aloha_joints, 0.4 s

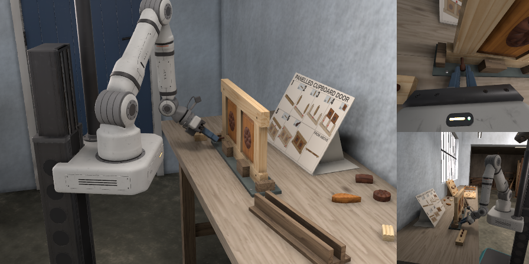R joints -73 41 135 71 -51 -30, 339 351 44, 79 6 -61, 33 -88 34, 13. Torso joints 499. Base. Camera 544 -1542 739, -13 93 -33, 99 13 -2
[-1.274, 0.714, 2.362, 1.246, -0.896, -0.523, 0.12, 0.499, 0.000, 0.000, 0.000]

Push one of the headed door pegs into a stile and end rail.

[-1.252, 0.723, 2.346, 1.223, -0.901, -0.523, 0.00, 0.499, 0.000, 0.000, 0.000]
